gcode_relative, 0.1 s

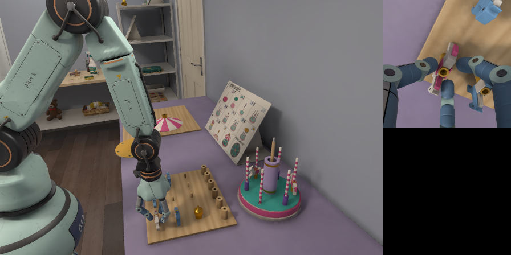R 320 -57 53, 0 0 -100, 100 -6 0, 27, tips 0 -21 147, 18 11 147, -18 11 147. Base. Camera 289 -650 616, 23 88 -42, 96 -28 -5

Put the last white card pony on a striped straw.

G91 G1 X0.0 Y0.0 Z0.0 A0.0 B0.0 C0.0 S16.8
M100 (thumb) 0.0 2.5 0.0
M100 (index) -2.5 -1.4 0.0
M100 (middle) 2.5 -2.0 0.0
